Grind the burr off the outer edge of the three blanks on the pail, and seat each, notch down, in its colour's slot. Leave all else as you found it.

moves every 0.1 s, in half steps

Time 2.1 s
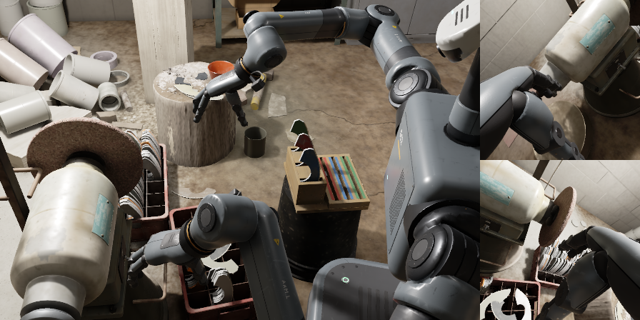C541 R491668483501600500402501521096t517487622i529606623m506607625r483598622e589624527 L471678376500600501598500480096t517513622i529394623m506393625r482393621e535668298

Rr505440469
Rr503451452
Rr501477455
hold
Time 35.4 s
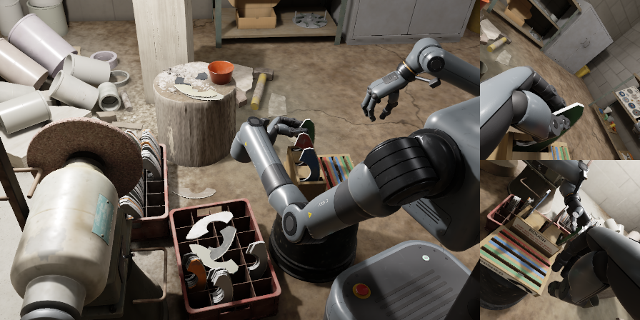C541 R606695530500600500400500491015t516531624i525562624m506562624r487540567e707671498 L553709533599514508510491401000t517462623i524447624m506447624r487451621e540693421

hold
hold
L498474501
L497448502
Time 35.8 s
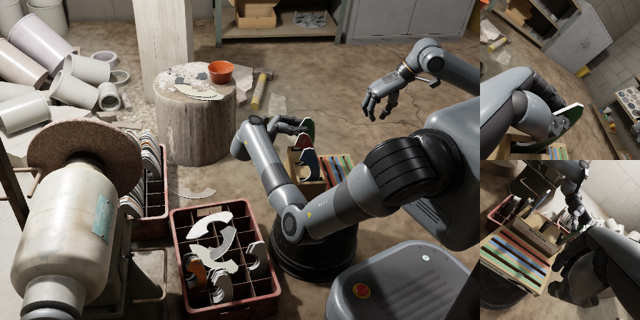C541 R606695530500600500400500491015t516531624i525562624m506562624r487540567e707671498 L552705533599514508510491401000t516462623i524447624m506447624r487451621e540693421

L495426504
L495418504
L495414504
L495416504
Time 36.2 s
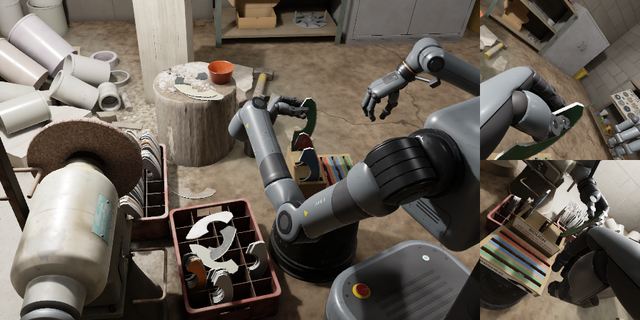C541 R606695530500600500400500491015t516531624i525562624m506562624r487540567e707671498 L551688534599514508510491401000t516462623i524446624m506446624r487451621e537692421

L495424504
L497438502
L498464501
hold
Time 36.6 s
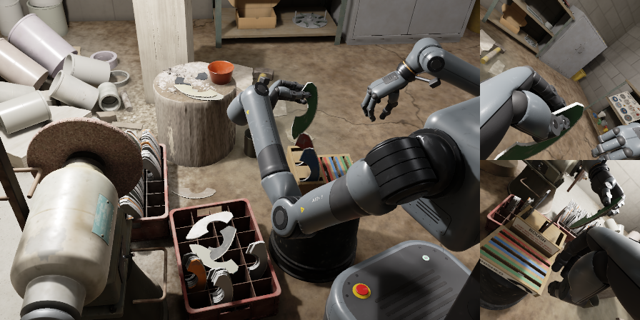C541 R606695530500600500400500491015t516531624i525562624m506562624r487540567e707671498 L551677534599514508509491401000t516462623i524446624m506446624r487451621e534690422

hold
hold
hold
hold
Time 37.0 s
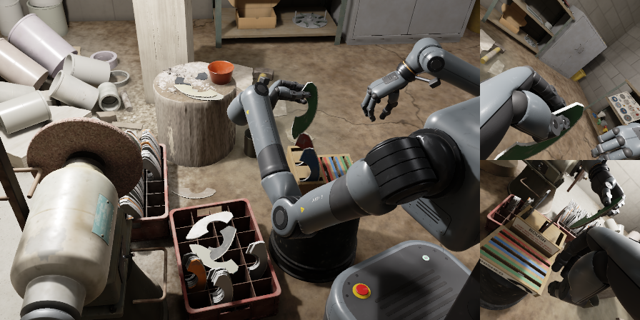C541 R606695530500600500400500491015t516531624i525562624m506562624r487540567e707671498 L551678534599514508509491401000t516462623i524446624m506446624r487451621e534690422

hold
Lt506467483m500509496r500505497
hold
L495498497
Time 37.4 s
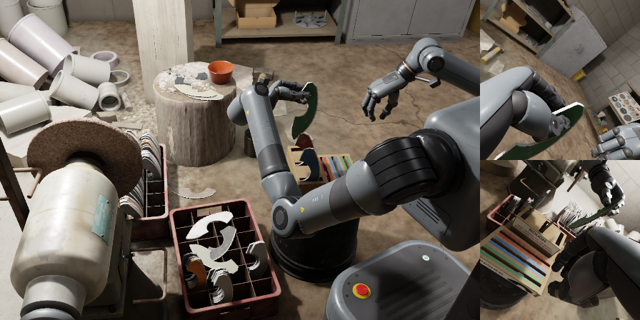C541 R606695530500600500400500491015t516531624i525562624m506562624r487540567e707671498 L551678534599514508509491401000t517462623i524446624m506447624r487452620e534690422

L475494484499498506500
L452488469500498513500
L431482455501498517500
L418480448501498520500
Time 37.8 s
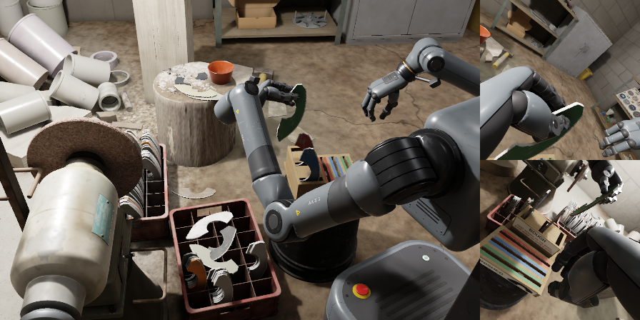C541 R606695530500600500400500491015t516531624i525562624m506562624r487540567e707671498 L539675527597523510512492401000t517462623i524446624m506447624r487452620e530688418

L410480444502496522500
L411478443502496522500
L413478441502498522500
L413478444500498523500
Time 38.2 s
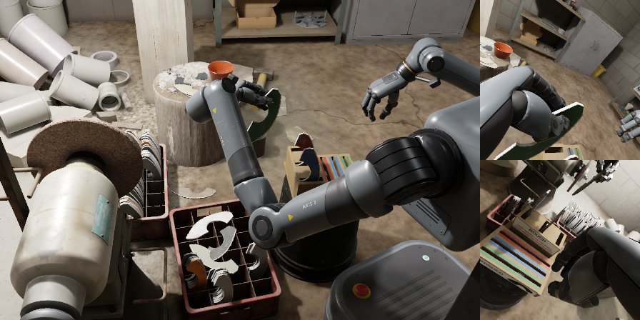C541 R606695530500600500400500491015t516531624i525562624m506562624r487540567e707671498 L520671515591539513516496401000t517462623i524446624m506447624r487452620e521684410

L411482445499498524500
L415484447500498526500
L421488455499500531500
L429492465500500536500
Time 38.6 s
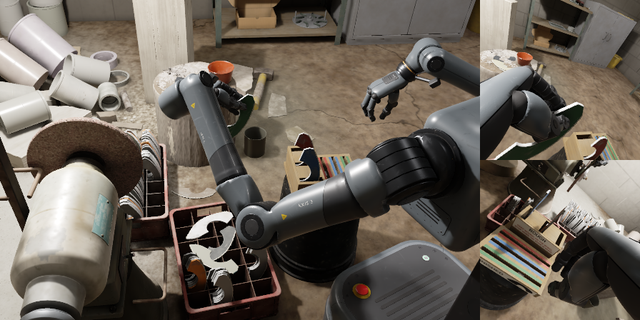C541 R606695530500600500400500491015t516531624i525562624m506562624r487540567e707671498 L502669505581557514518499402000t517462623i524446624m506447624r487452620e514677405

L444498478499500537500
L457506488499502537500
L468510495499504537500
L470512498496502537500
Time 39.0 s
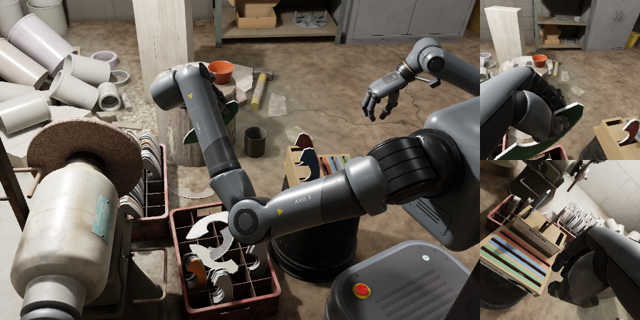C541 R606695530500600500400500491015t516531624i525562624m506562624r487540567e707671498 L492671502563577513516503401000t517462623i524446624m506447624r487452620e510672403

L472510500496502537500
L473512498499502537500
L473512498499502537500
L473514498497502538500
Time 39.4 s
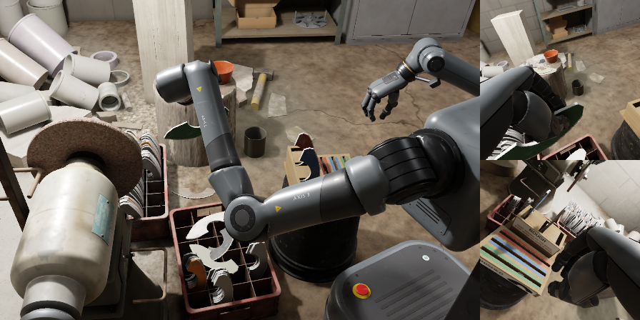C541 R606695530500600500400500491015t516531624i525562624m506562624r487540567e707671498 L485675502540591510514505401000t517462623i524446624m506447624r487452620e508669402

L473512498499502537500
L473514498497502535500
L473514498497502535500
L473514498497502538500
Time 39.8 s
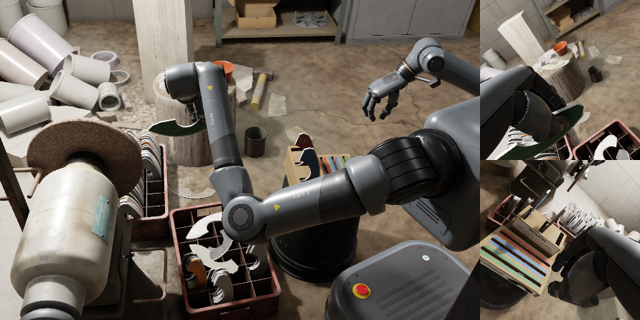C541 R606695530500600500400500491015t516531624i525562624m506562624r487540567e707671498 L478678502514599508511507401000t517462623i524446624m506447624r487452620e507667399

L473514498497502538500
L470518498499502537500
L465528497496504534500
L459538497495504532500
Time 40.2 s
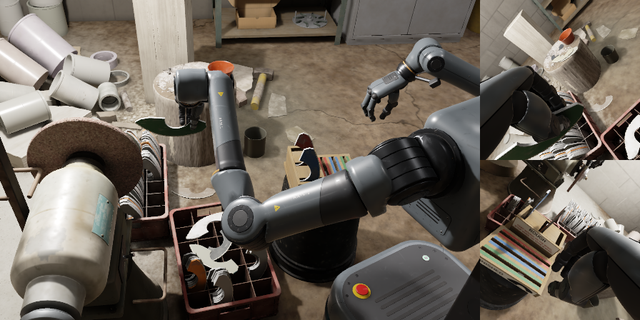C541 R606695530500600500400500491015t516531624i525562624m506562624r487540567e707671498 L470683501488599506507507400000t517462623i524446624m506447624r487452620e507667396

L459538497494504528500
L466532496495504522500
L482518496497502512500
hold
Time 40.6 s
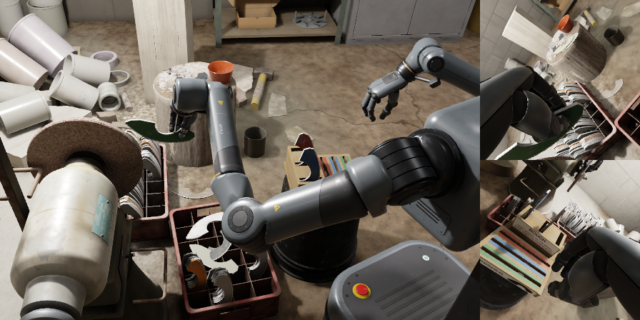C541 R606695530500600500400500491015t516531624i525562624m506562624r487540567e707671498 L464689501475597503504505400000t517462623i524446624m506447624r487452620e507667395

L500500500
hold
hold
hold
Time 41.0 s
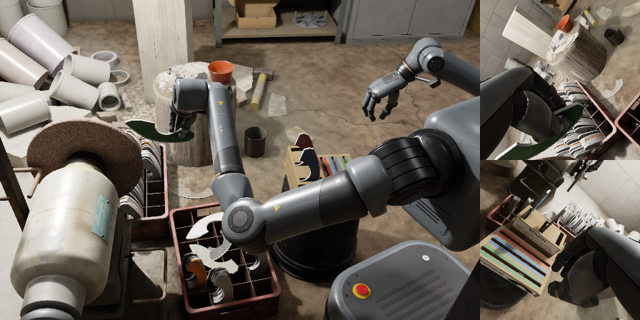C541 R606695530500600500400500491015t516531624i525562624m506562624r487540567e707671498 L464689501475597504504505400000t517462623i524446624m506447624r487452620e507667395

hold
hold
hold
hold
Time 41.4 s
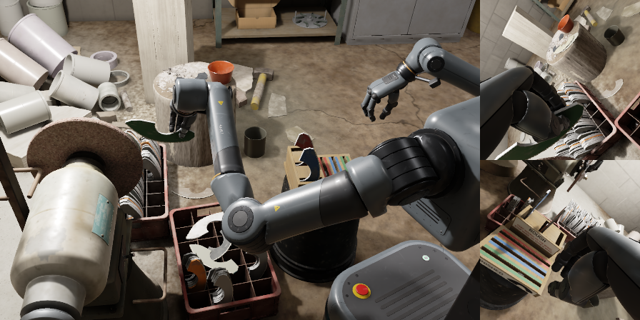C541 R606695530500600500400500491015t516531624i525562624m506562624r487540567e707671498 L464689501475597504504505400000t517462623i524446624m506447624r487452620e507667395

hold
hold
L492504499500500497500
L484510500502502493500
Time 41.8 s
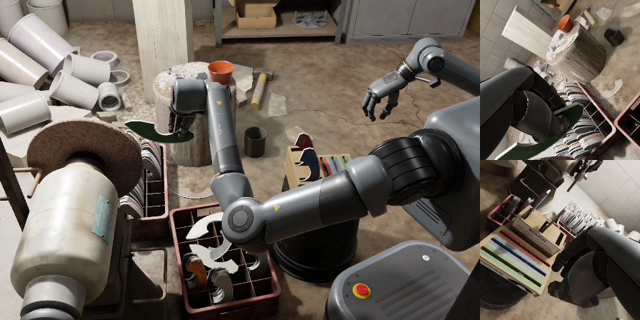C541 R606695530500600500400500491015t516531624i525562624m506562624r487540567e707671498 L463689501476597504504505400000t517462623i524446624m506447624r487452620e507667396

L482514499503502490500
L482512499503502490500
L484508500501500492500
L490506497501500492500
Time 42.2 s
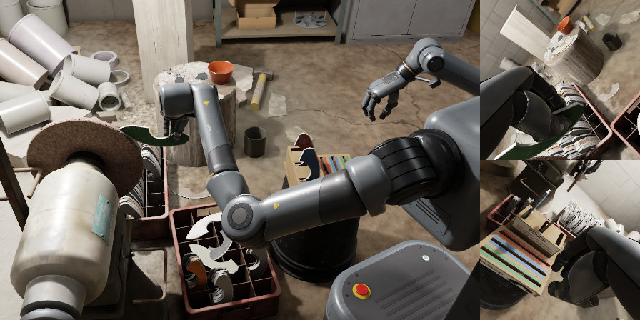C541 R606695530500600500400500491015t516531624i525562624m506562624r487540567e707671498 L460692501483598505503506400000t517462623i524446624m506447624r487452620e507667397

L496504498501500494500
L497500500501500494500
hold
hold
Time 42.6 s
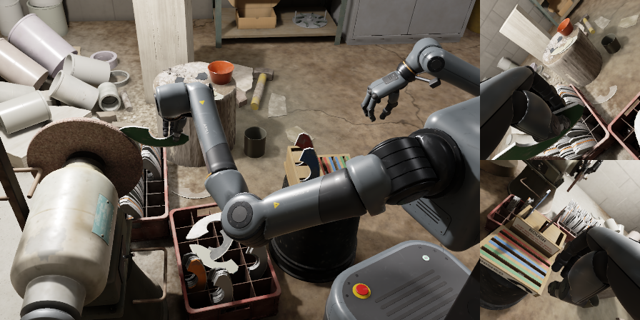C541 R606695530500600500400500491015t516531624i525562624m506562624r487540567e707671498 L459692501487599506503506400000t517462623i524446625m506447624r487452620e507667398

hold
hold
hold
hold
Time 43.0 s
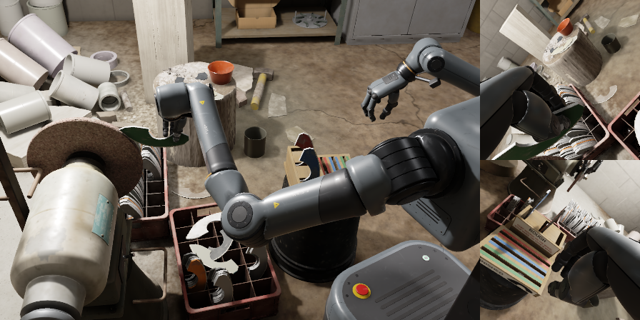C541 R606695530500600500400500491015t516531624i525562624m506562624r487540567e707671498 L459692501487599506503506400000t517462623i524446625m506447624r487452620e507667398

hold
hold
hold
hold
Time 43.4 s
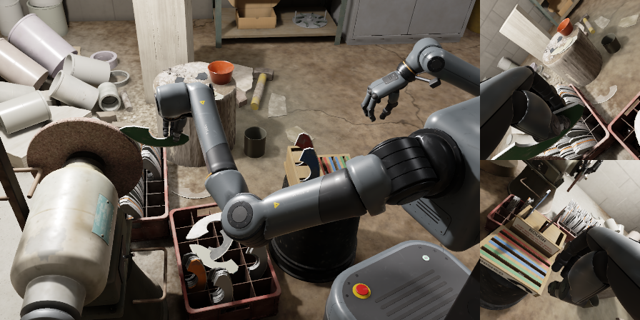C541 R606695530500600500400500491015t516531624i525562624m506562624r487540567e707671498 L460692501487599506503506400000t517462623i524446625m506447624r487453620e507667398

L500502497502504499500
L502502499500506497500
L502500499500504497500
L499500498t505468484i498522489m500508495
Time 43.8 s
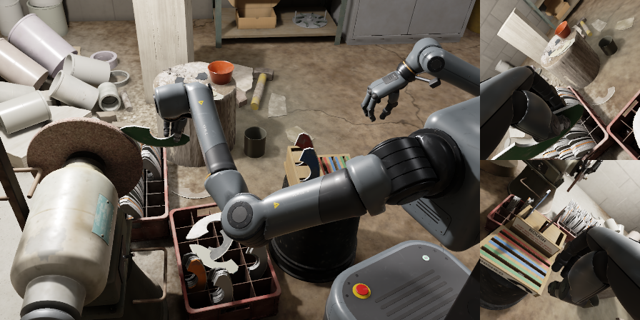C541 R606695530500600500400500491015t516531624i525562624m506562624r487540567e707671498 L460692501487599506500506400000t517462623i524446625m506447624r487453620e507667398

hold
L497500500
hold
hold
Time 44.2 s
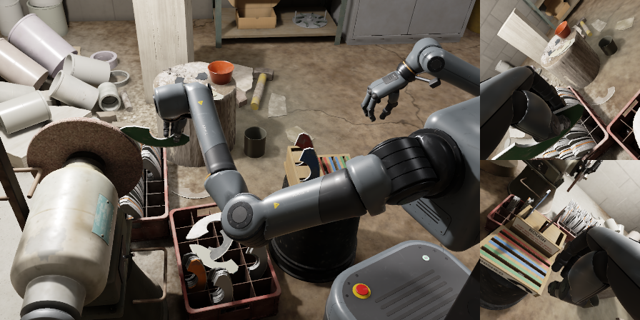C541 R606695530500600500400500491015t516531624i525562624m506562624r487540567e707671498 L460692500487599506500506400000t517462623i524446625m506447624r487453620e507667398

hold
hold
hold
L497498500
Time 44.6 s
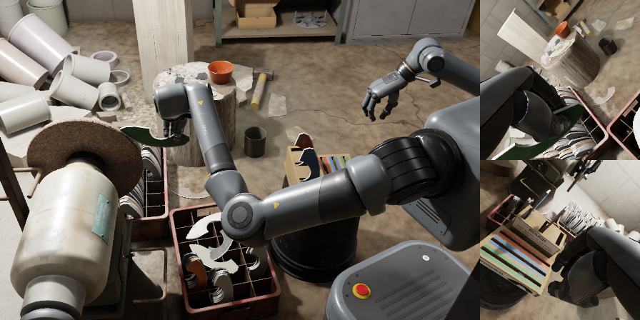C541 R606695530500600500400500491015t516531624i525562624m506562624r487540567e707671498 L460692500487599506500506400000t517462623i524446625m506447624r487453620e507667398

L494498499500500500500
L492498499500500503500
L492504499500500510500
L492508499498500514500i498523488r500502499
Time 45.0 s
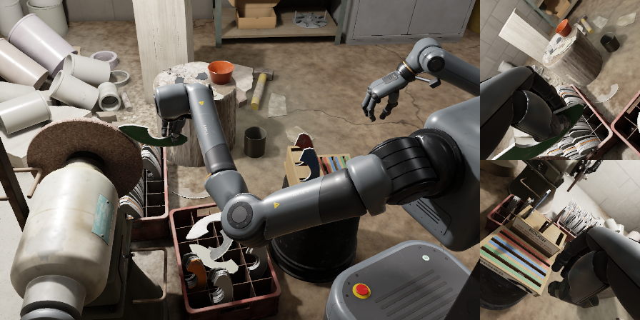C541 R606695530500600500400500491015t516531624i525562624m506562624r487540567e707671498 L458693500482598506500506400000t518462623i524446625m506447624r487453620e507667398

L493508498
L496502498500500503500
hold
hold
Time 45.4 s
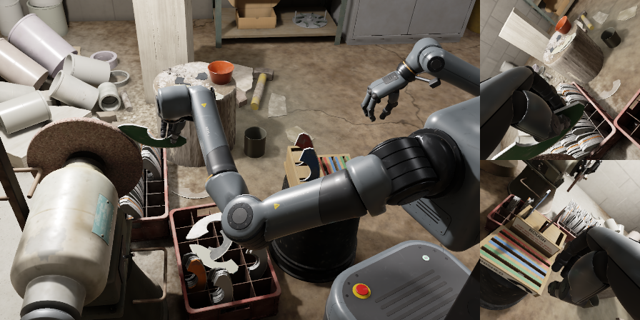C541 R606695530500600500400500491015t516531624i525562624m506562624r487540567e707671498 L458693500480598506500506400000t518461623i524446625m506447624r487453620e507667397

hold
hold
hold
hold
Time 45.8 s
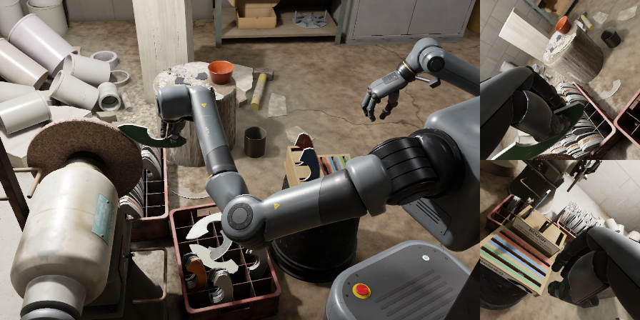C541 R606695530500600500400500491015t516531624i525562624m506562624r487540567e707671498 L458693500480598506500506400000t518461623i524446625m506447624r487453620e507667397

Lt503468484m500508496
hold
hold
L500500500502502499500
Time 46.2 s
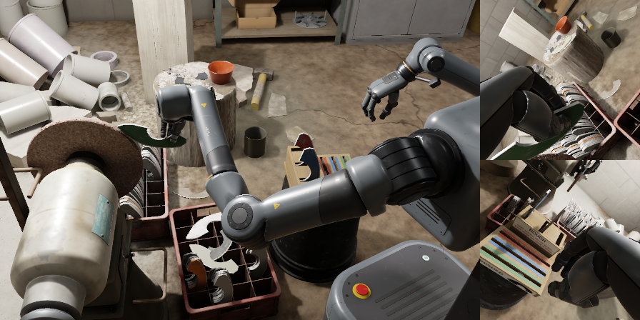C541 R606695530500600500400500491015t516531624i525562624m506562624r487540567e707671498 L458693500480598506499506400000t518461623i524446625m506447624r487453620e507667397

L499498498505504496500
L499496498505504496500
hold
L497500500
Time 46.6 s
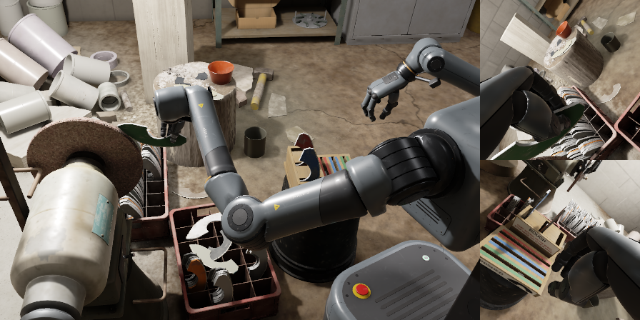C541 R606695530500600500400500491015t516531624i525562624m506562624r487540567e707671498 L458693500481598509497508400000t518461623i524446625m506447624r487452620e507667397

hold
L497500500
L497498500
L496498498t502469484i498524487r500502499
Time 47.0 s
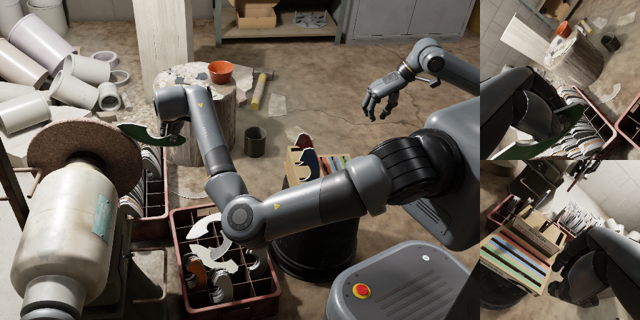C541 R606695530500600500400500491015t516531624i525562624m506562624r487540567e707671498 L457692500481598509497508400000t518461623i524446625m506447624r487453620e507667397

L496498498500500500500
L494498499498500501500
L493498501500500503500
L492506499499500511500
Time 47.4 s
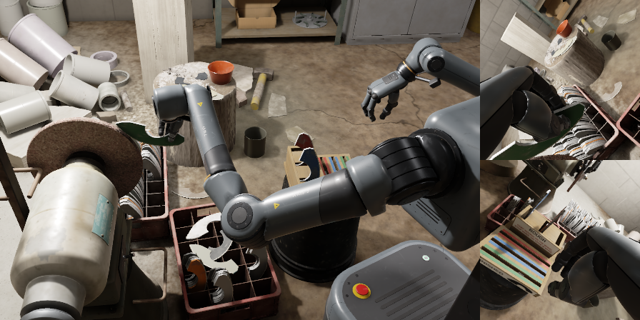C541 R606695530500600500400500491015t516531624i525562624m506562624r487540567e707671498 L456692500479597508497508400000t517461623i524446625m506447624r487452620e507666397

L490518497497500522500
L493520498497500522500
Li498522489m500510495
hold
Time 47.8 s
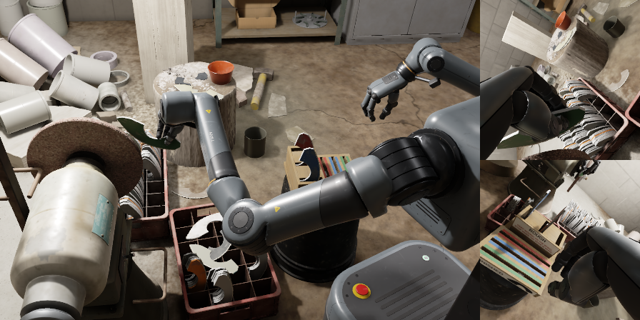C541 R606695530500600500400500491015t516531624i525562624m506562624r487540567e707671498 L455695500467594507496506400000t515461623i524448624m506444625r488454619e508668395

L500500500m500513494
hold
hold
hold
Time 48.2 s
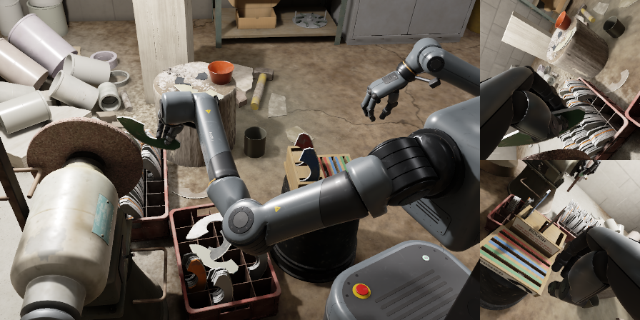C541 R606695530500600500400500491015t516531624i525562624m506562624r487540567e707671498 L455695500468594507496506400000t514461623i524448624m506444625r488454619e508668395

Lt507469485m500513493
hold
hold
hold
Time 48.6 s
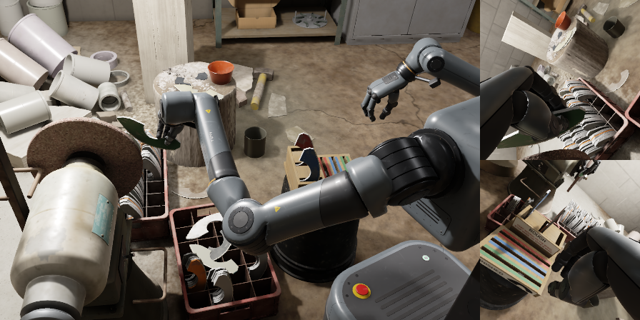C541 R606695530500600500400500491015t516531624i525562624m506562624r487540567e707671498 L455695500468594507496506400000t515461623i524448624m506444625r488454619e508668395

L516488500
L530476502
L534468504
L531472504
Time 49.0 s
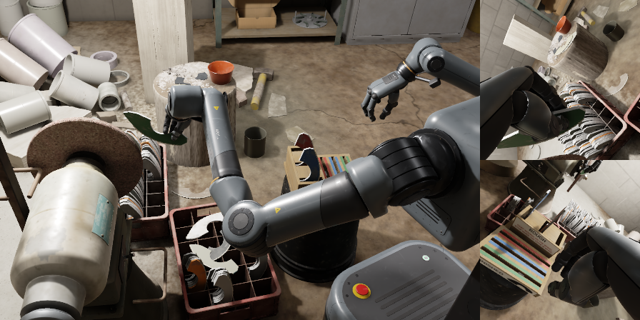C541 R606695530500600500400500491015t516531624i525562624m506562624r487540567e707671498 L460690500467594507496506400000t515461623i524448624m506444625r488454619e508668394

L520482502
hold
hold
L500500500
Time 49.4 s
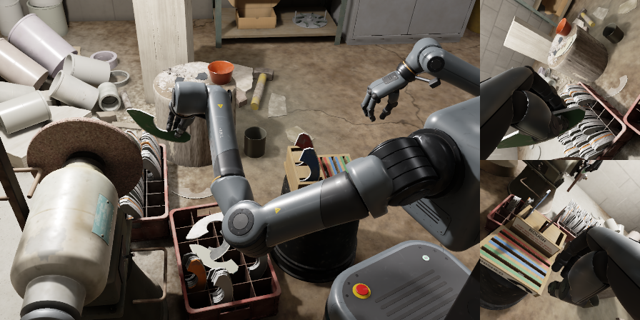C541 R606695530500600500400500491015t516531624i525562624m506562624r487540567e707671498 L462689500468594507496506400000t515461623i524448624m506444625r488454619e507667394

hold
hold
Lt508469485m500514493
hold
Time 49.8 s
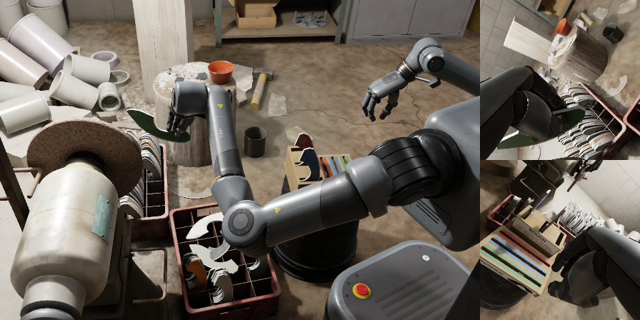C541 R606695530500600500400500491015t516531624i525562624m506562624r487540567e707671498 L462689500468594507496506400000t516462623i524448624m506444625r488454619e507667394

hold
hold
hold
hold
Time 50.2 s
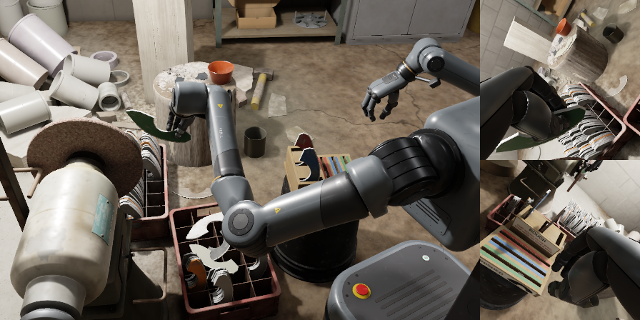C541 R606695530500600500400500491015t516531624i525562624m506562624r487540567e707671498 L462689500468594507496506400000t516462623i524448624m506445625r488454619e507667394

hold
hold
hold
hold
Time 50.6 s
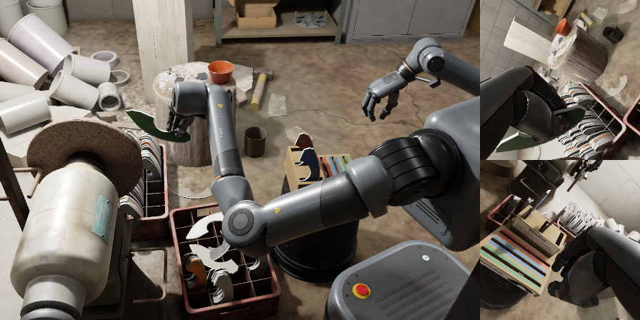C541 R606695530500600500400500491015t516531624i525562624m506562624r487540567e707671498 L462689500468594507496506400000t516462623i524448624m506445625r488454619e507667394

hold
hold
hold
hold
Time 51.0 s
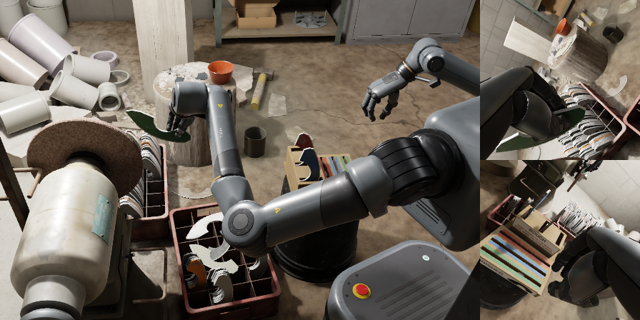C541 R606695530500600500400500491015t516531624i525562624m506562624r487540567e707671498 L462689500468594507496506400000t516462623i524448624m506445625r488454619e507667394

hold
hold
hold
hold
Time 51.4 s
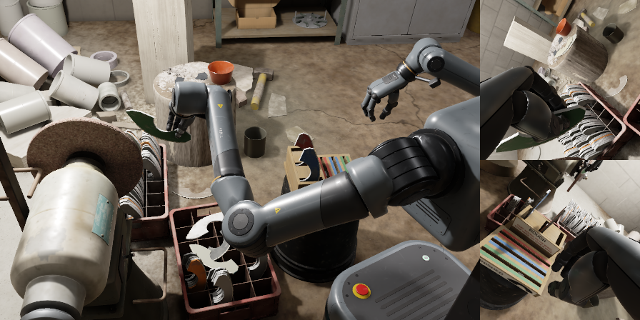C541 R606695530500600500400500491015t516531624i525562624m506562624r487540567e707671498 L462689500468594507496506400000t516462623i524448624m506445625r488454619e507667394

hold
hold
hold
hold
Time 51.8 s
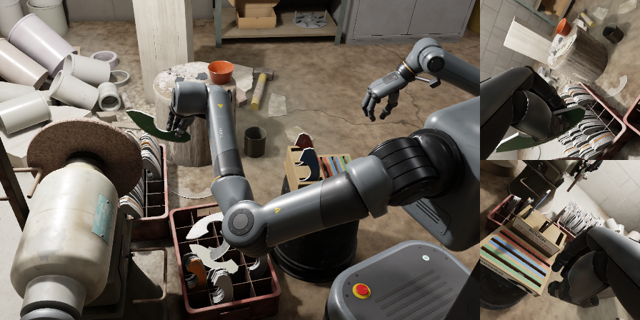C541 R606695530500600500400500491015t516531624i525562624m506562624r487540567e707671498 L462689500468594507496506400000t516462623i524448624m506445625r488454619e507667394

hold
R499498498500498500500i500501500m500501500 L503498500
R493492495504490505500t500494500i501507500m500506500 L514488502503498490500
R485484491507484512500t500492500i501508500m500508500 L530478502505496481500
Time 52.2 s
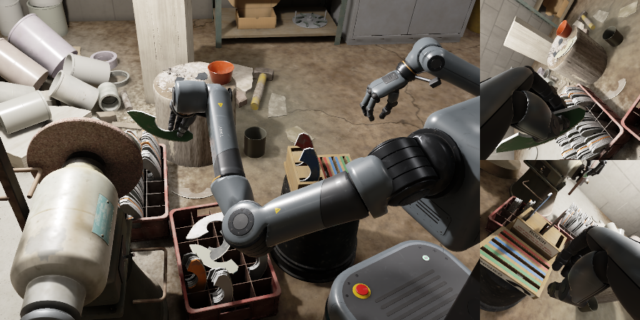C541 R605694529497600502401498486021t516528624i525566624m506566624r487540567e706671498 L464687501472596508498507400000t516462623i524448624m506445625r488454619e507667394

R480478488511478517500 L541468503507496474500t508469485i498521489m500514492
R476476486513474520500 L547466504508494468500
R473474485513470523500i500501500 L544464504507494464500
R474474483512470521500 L540464502506494465500
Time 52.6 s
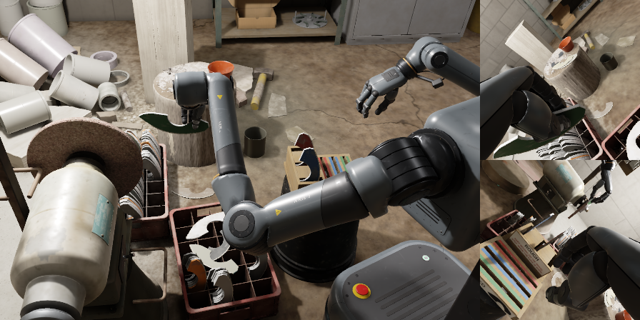C541 R599688526481598509407485466031t516523624i526570624m506570625r487540567e705673498 L474680501495599512504512401000t517462623i524448624m506446624r488454619e508668394

R475474484512472521500 L533466500504494463500
R475474484515472522500 L524472499504496463500
R473476485515470522500 L519472495504496463500
R473476485512470521500 L519472495503496465500
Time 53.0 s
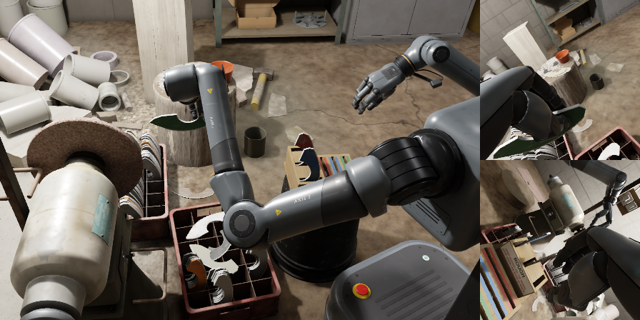C541 R593683523464592513420476445031t516523624i526570624m506570625r487540567e703675498 L481674501521597515511513401000t517462623i524448624m506446624r488454619e508668396

R473474485512470521500 L518472496501496463500
R474474487512472521500 L519474498501496463500
R474476487512472521500 L519474495503496465500
R473476485513472520500 L519474495503496465500e501502502
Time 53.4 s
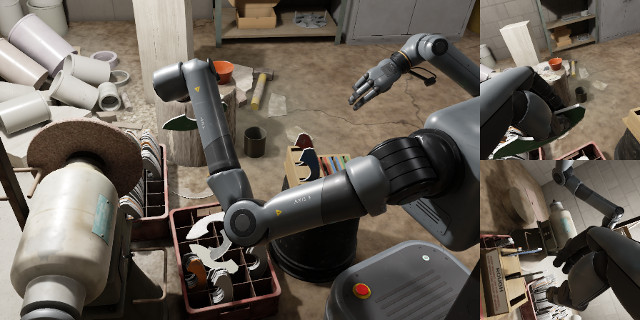C541 R587677520447584512438471427031t516523624i526570624m506570625r487540567e698677499 L486668500546587517517511402000t517462623i524448624m506446624r488454619e508669399

R473474485515470522500 L519474495503494465500e501502502
R474476487513470523500 L519474495503494465500e504508502
R474476487512472521500 L520476497503496462500e505510503
R474476487513472520500 L520476497503496462500e508512504
